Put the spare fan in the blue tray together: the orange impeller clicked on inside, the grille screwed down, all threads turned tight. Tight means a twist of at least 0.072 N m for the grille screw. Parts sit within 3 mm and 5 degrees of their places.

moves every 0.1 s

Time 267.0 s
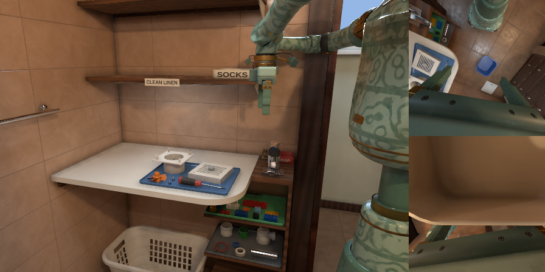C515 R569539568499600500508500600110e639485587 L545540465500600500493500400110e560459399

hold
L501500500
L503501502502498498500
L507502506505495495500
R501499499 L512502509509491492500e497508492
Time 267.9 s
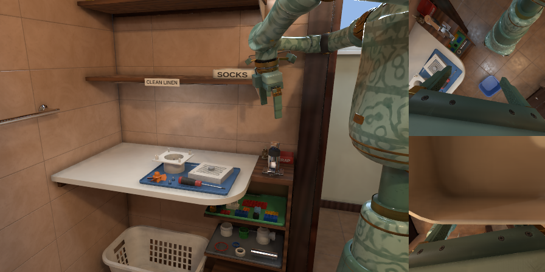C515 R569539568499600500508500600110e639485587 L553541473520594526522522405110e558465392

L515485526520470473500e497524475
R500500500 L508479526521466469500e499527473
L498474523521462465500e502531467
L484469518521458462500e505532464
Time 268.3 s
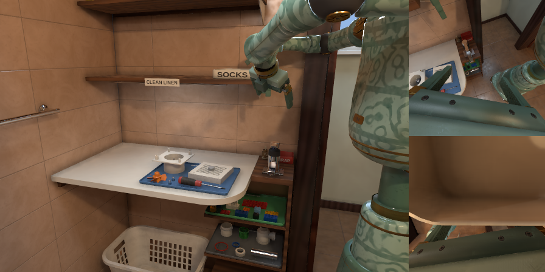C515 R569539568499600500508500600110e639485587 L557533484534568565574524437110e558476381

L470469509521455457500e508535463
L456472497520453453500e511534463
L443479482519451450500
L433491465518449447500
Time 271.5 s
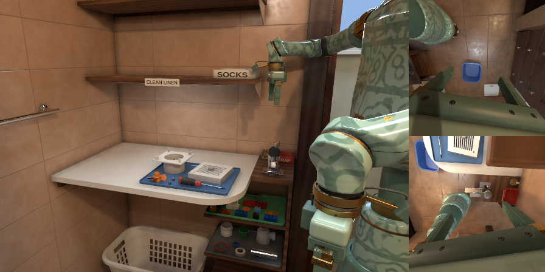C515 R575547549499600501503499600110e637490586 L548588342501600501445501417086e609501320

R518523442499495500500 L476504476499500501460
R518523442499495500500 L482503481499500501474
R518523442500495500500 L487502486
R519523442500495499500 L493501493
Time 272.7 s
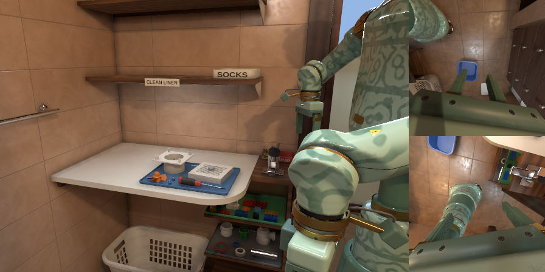C515 R591569495500600500488500599110e616526562 L539590333500600500445500417044e604504323

hold
hold
B501501496
B504502489
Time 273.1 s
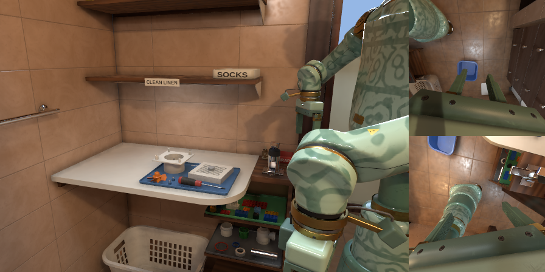C515 R591569496500600500488500599110e616526562 L538590334500600500444500417044e603504323

L500500500 B507503480
B509504473
B512505465
B514505458
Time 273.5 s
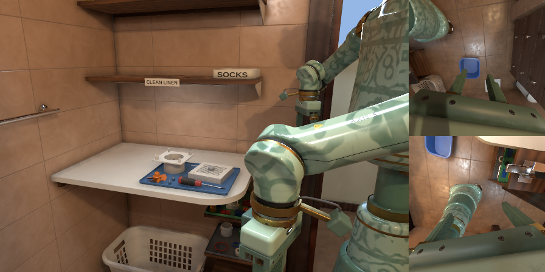C515 R591569499500600500497500600110e621525563 L524590342500600500437500422044e590504325

B517506450
B519508443
B521509438
B523509433
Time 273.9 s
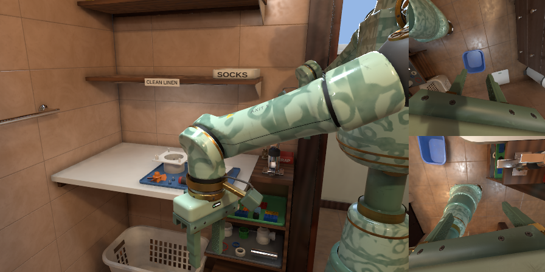C515 R592569506500600500515500599110e632525564 L499590363500600500425500434044e562504334

B524509428
B526509423
B527510420
B528510418
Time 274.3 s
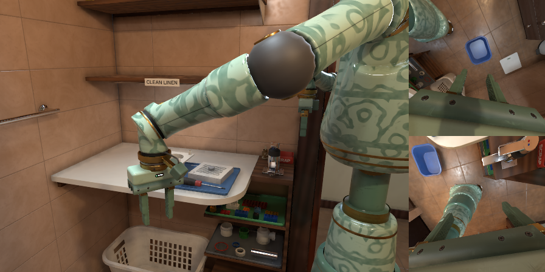C515 R595569514500600500537500593110e647525561 L471590397500600500412500453044e528504353

B528511417
B529511416
B529510416
B529510415
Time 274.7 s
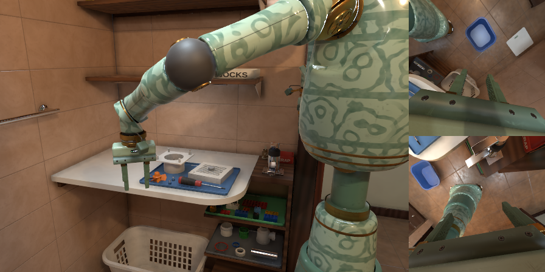C515 R600569522500600500559500581110e662525555 L451590439500600500403500477044e495504383

B528510417
B527510420
B526510423
B524510428
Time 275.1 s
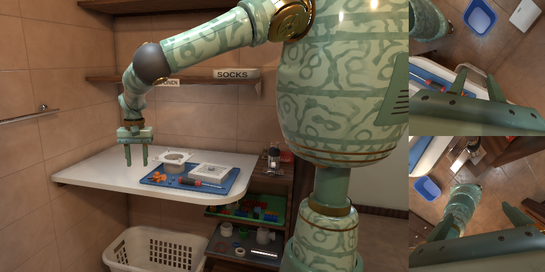C515 R607569529500600500576500565110e675525545 L443590483500600500400500500044e472504419

B523509433
B521508438
B519507444
B517507449
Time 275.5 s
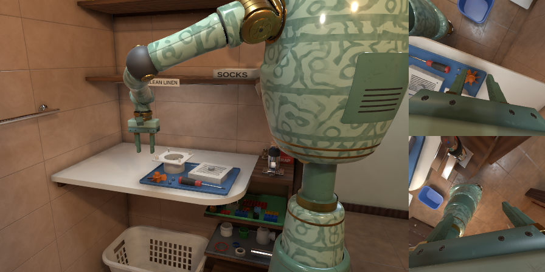C515 R613569532500600500587500550110e683525536 L443590517500600500402500518044e460504450

B514506457
B512505463
B510504471
B507503479
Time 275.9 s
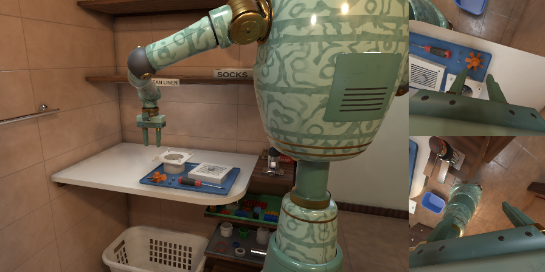C515 R616569534500600500591500541110e687525529 L446590536500600500404500528044e455504469

B504502487
hold
hold
hold
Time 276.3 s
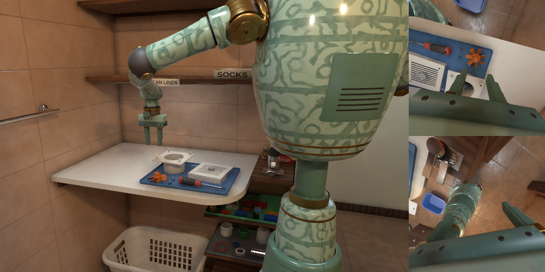C515 R617569534500600500592500539110e688525528 L447590538500600500405500530044e455504473

hold
R500500500
hold
hold
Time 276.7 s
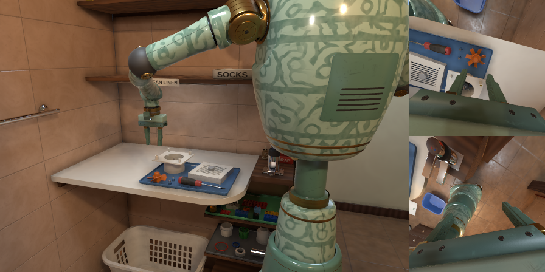C515 R617569534500600500592500539110e688526528 L447590538500600500405500530044e455504473

L500500499
R500506500e502492512 L500506500e501509499
R500515500e503490522 L500514500e501519498
R501521501e503496522 L501522500e501527498
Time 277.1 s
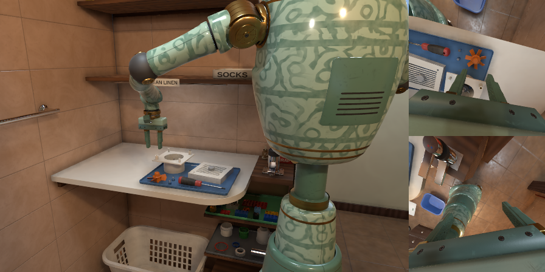C515 R617574534500600500592500539110e689523532 L447594538500600500405500530044e455508473

R500523500e501503517 L500524501e501528499
R500523500e500506514 L500524500e501527499
R501519500e500506514 L500519499e500523498
R501511500e499501513 L500510499e499516497
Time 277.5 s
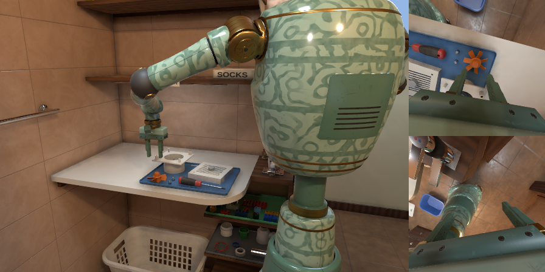C515 R617583534500600500592500539110e689526539 L447604538500600500405500530044e456520472

Re499496508 Le500507498
hold
hold
hold
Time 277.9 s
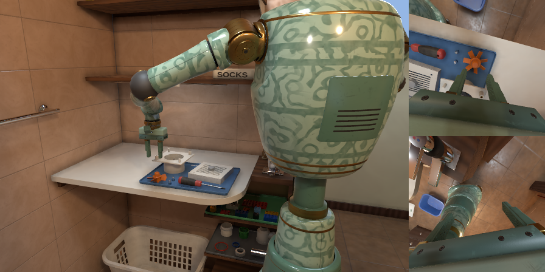C515 R617583534500600500592500539110e689524541 L447604538500600500405500530044e455521472

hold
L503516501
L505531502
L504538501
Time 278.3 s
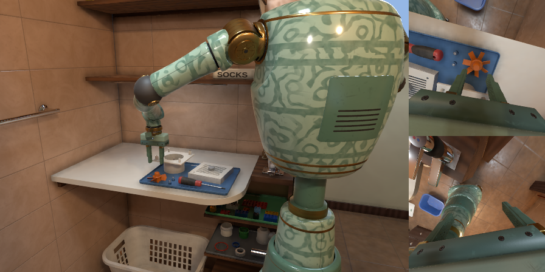C515 R617583534500600500592500539110e689524541 L448612539500600500405500530044e458525474

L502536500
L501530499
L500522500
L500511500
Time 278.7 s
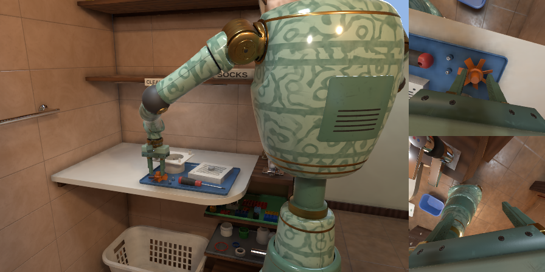C515 R617583534500600500592500539110e689524541 L448624539500600500405500530044e463532478

L500503500
hold
hold
L502488502
L504479505
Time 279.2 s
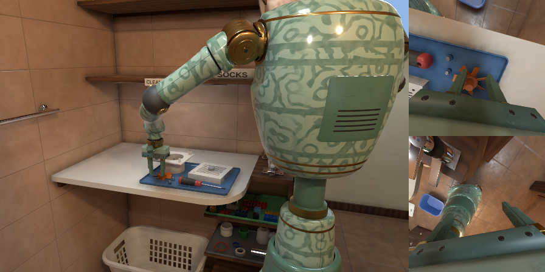C515 R617583534500600500592500539110e689525541 L448623539500600500405500530044e462532477

L510484512
L514498516
L511511513
L505517506
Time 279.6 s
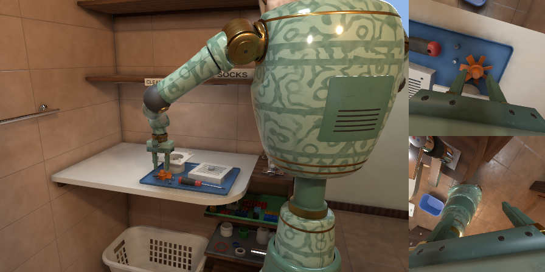C515 R617583534500600500592500539110e689525541 L453621544500600500405500530044e464533481

L501513501
hold
hold
hold
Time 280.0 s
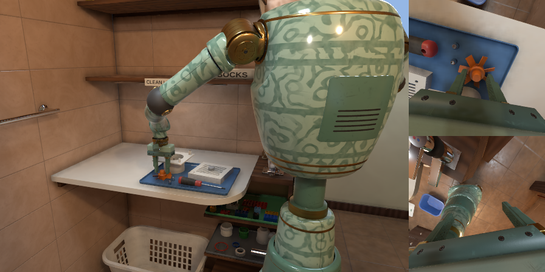C515 R617583534500600500592500539110e689525541 L453624545500600500405500530044e465535482

L500499499500500500460
L500499499500500500460
L500500500500500500474
hold
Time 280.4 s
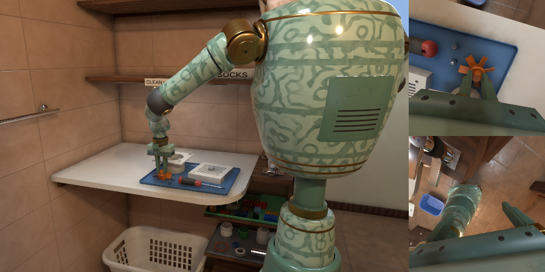C515 R617583534500600500592500539110e689525541 L453624544500600500405500530020e465535482

hold
hold
L497487490
L494472481
L494458482
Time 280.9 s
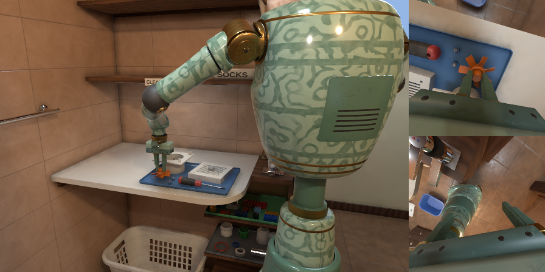C515 R617583534500600500592500539110e689525541 L451618541500600500405499530020e461531477

L498452492500500500500
L505459512
L513471530
L518485543
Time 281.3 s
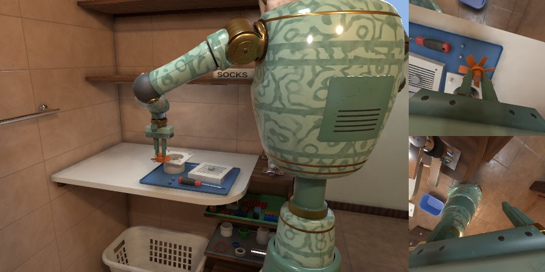C515 R617583534500600500592500539110e689525541 L453602545500600500405500530020e457524476

L520494547
L520499546
L518500541
L513505529
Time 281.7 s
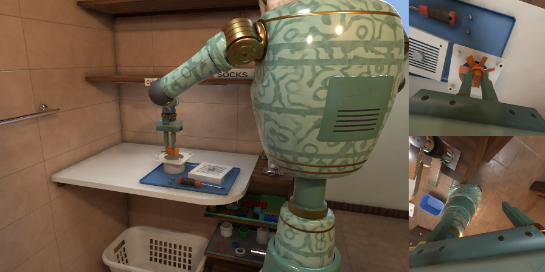C515 R617583534500600500592500539110e689525541 L461601564500600500405500530020e466529494

L508510518
L503508508
hold
hold
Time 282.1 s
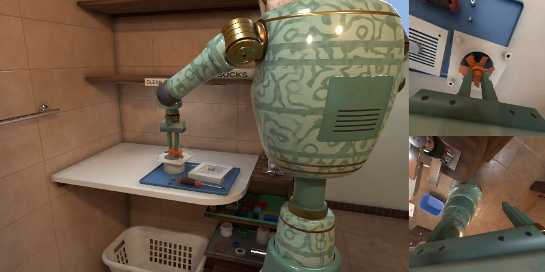C515 R617583534500600500592500539110e689525541 L464604569500600500405499530020e470530499

hold
hold
hold
L500502500
L500504500
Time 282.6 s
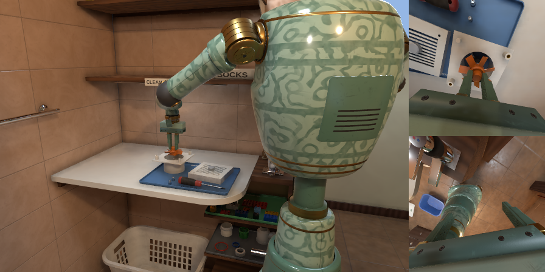C515 R617583534500600500592500539110e689525541 L464605569500600500405500530020e471530499

L500505500
L500505500
L500506500
L500506499
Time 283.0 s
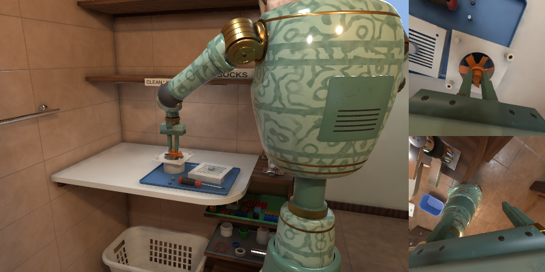C515 R617583534500600500592500539110e689525541 L463607569500600500405499530020e472531500

L500505499
L500505500
L501505500
L501505500
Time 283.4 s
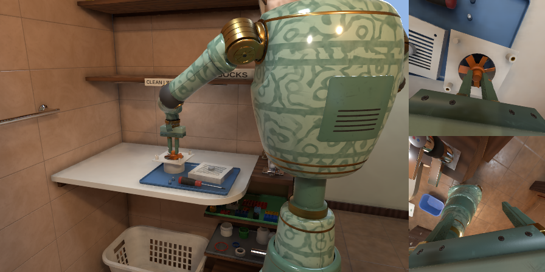C515 R617583534500600500592500539110e689525541 L464610569500600500405500530020e473532500

L500505500
L500505500
L500505500
L500505499
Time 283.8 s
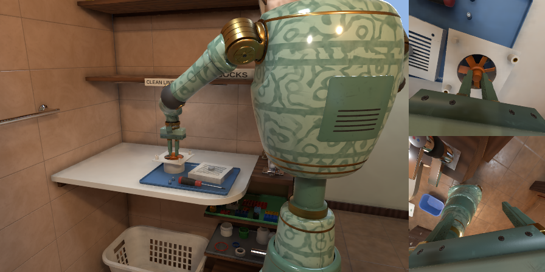C515 R617583534500600500592500539110e689525541 L464612569500600500405499530020e474533501

L500506499
L500505500
L500500500
hold
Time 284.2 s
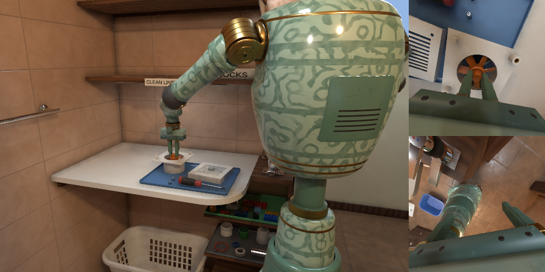C515 R617583534500600500592500539110e689525541 L464613569499600500405499530020e475533501

hold
hold
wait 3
L500501499
L500504499
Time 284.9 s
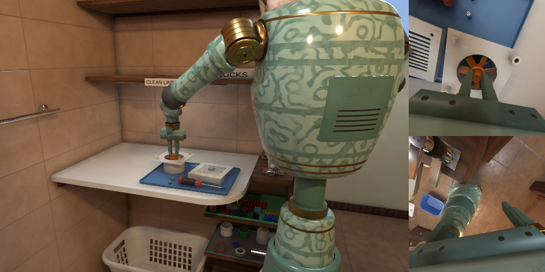C515 R617583534500600500592500539110e689525541 L464613569500600500405500530020e475533501

L500507499
L500510500
L500511500
L500512499
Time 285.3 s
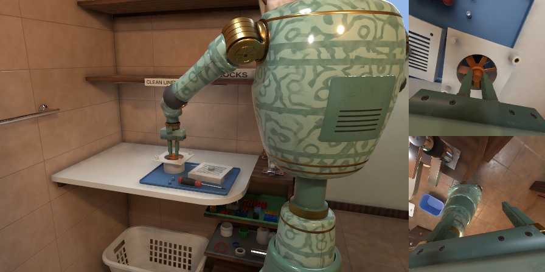C515 R617583533500600500592500539110e689524541 L464613569499600501405499530020e475534502

hold
hold
L499501501
L499503500
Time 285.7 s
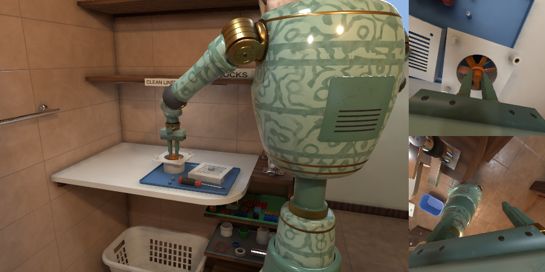C515 R617583534500600500592500539110e689525541 L463613569500600500405500530020e475534502

L500504500
L500502499
L500499499
hold
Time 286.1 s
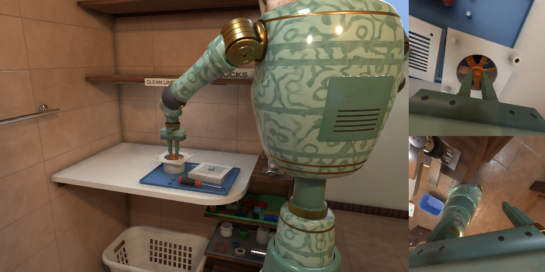C515 R617583534500600500592500539110e689525541 L464613569500600500405500530020e475534501

hold
hold
hold
L500499500500500500532
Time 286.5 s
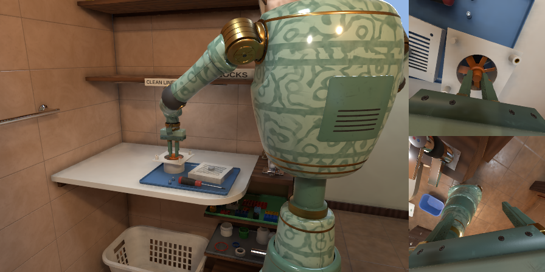C515 R617583534500600500592500539110e689524541 L464613569500600500405500530021e475534501

hold
hold
hold
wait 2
L502483499
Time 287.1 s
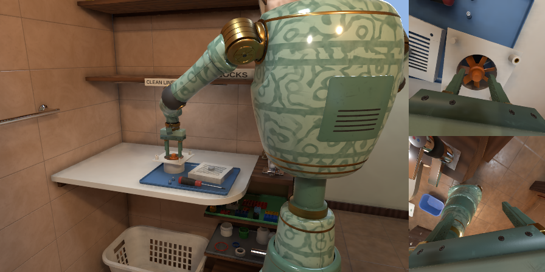C515 R617583534500600500592500539110e689525541 L464612569500600500405499530052e475534501

L508469497500501500500
L526473490500502500500
L544487483500504499500
L555496479500505499500
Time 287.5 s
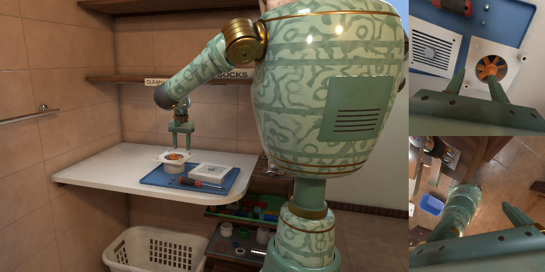C515 R617583534500600500592500539110e689525541 L477603564500600501406499534052e469532494

L557500479499505499500
L556502479499504499500
L555504480499504499500
L546511483499504499500
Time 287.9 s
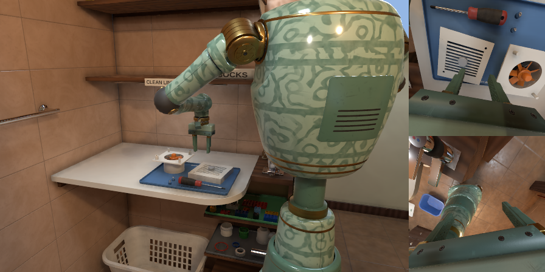C515 R617583534500600500592500539110e689525541 L499605556500600501408500540052e470535491

L535517487499504499500
L521520493500503499500
L509519496500502500500
L503511499
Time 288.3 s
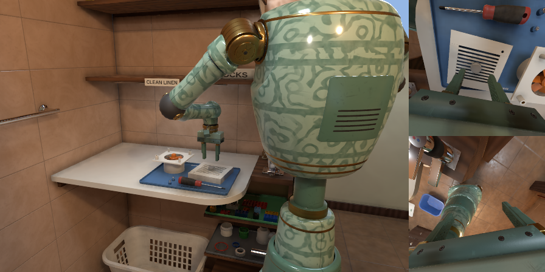C515 R617583534500600500592500539110e689525541 L507613553500600500410500543052e474540491

L500504499500501500500
L500500500
hold
L500499500
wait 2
L500499499
hold
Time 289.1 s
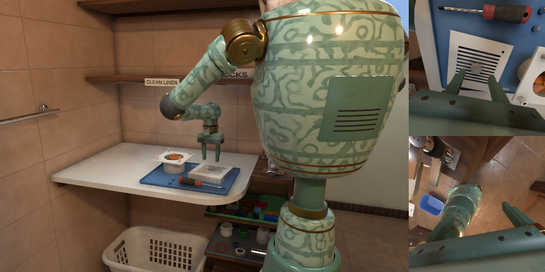C515 R617583534500600500592500539110e689525541 L507613553500600500410500544052e474541491

hold
hold
L500512500
L501525500
L502527500
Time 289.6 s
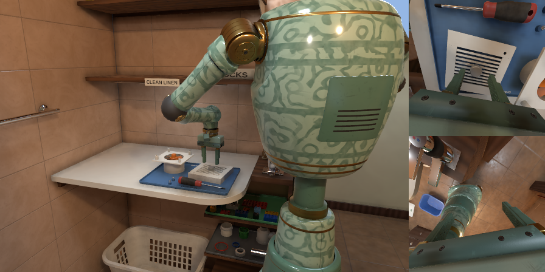C515 R617583534500600500592500539110e689525541 L507618553500600500410500544052e476543491

L501520500
L500511499
L500503499
hold
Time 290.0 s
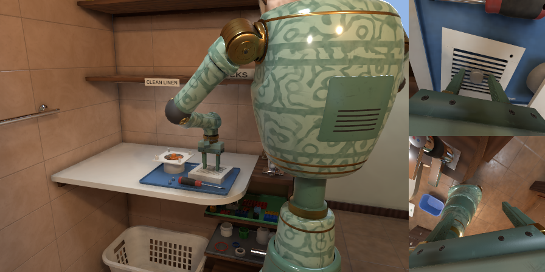C515 R617583534500600500592500539110e689525541 L507624553500600500410500544052e478545491

hold
L500500500500500500460
L500500500500500500460
L500499500500500500460
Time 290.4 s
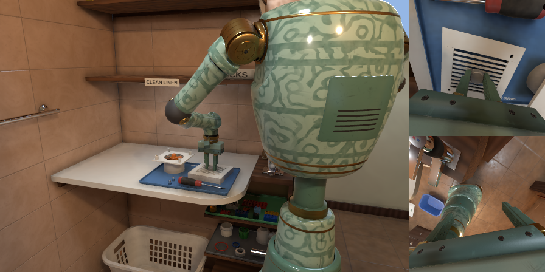C515 R617583534500600500592500539110e689525541 L507624553500600500410500544029e478545491

L500499500500500500490
L500499500500500500490
L500499500500500500490
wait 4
L502485499
L504468498
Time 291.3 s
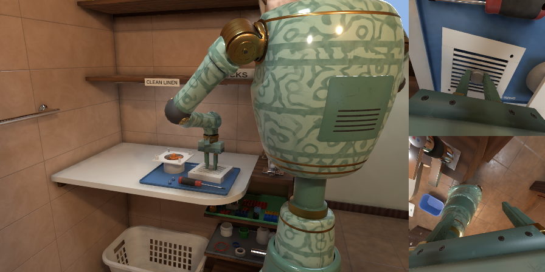C515 R617583534500600500592500539110e689525541 L508621553500600500410500544029e478544491

L505455497500499500500
L503450498
L488458504500498500500
L470473510499497500500
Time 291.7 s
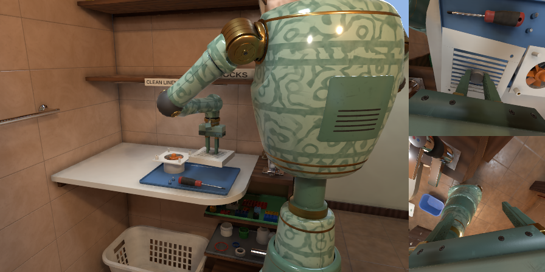C515 R617583534500600500592500539110e689524541 L507603553500600501409500542029e471537491

L457487514499497499500
L454497516501497499500
L457501514501497500500
L464500512501497501500
